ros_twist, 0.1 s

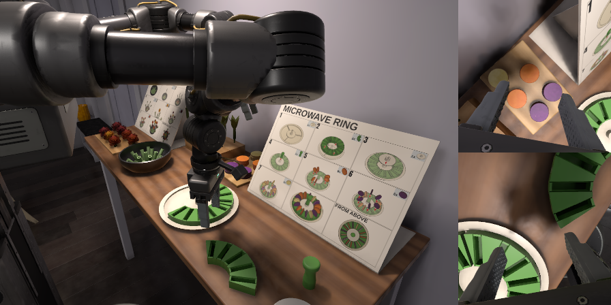R 382 -172 77, 0 0 -100, -65 -76 0, 69. L 638 81 220, 24 -24 -94, -71 -71 0, 59. Base. Camera 206 -695 497, 37 83 -43, 91 -42 -4

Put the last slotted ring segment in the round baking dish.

right_twist: {linear: {x: 0.006, y: -0.127, z: -0.001}, angular: {x: 0.03, y: -0.03, z: -0.71}}
right_gripper: {position: 0.069}
left_twist: {linear: {x: 0.000, y: 0.000, z: 0.000}, angular: {x: 0.00, y: 0.00, z: 0.00}}
left_gripper: {position: 0.059}
cmd_vel: {linear: {x: 0.000, y: 0.000}, angular: {z: 0.00}}
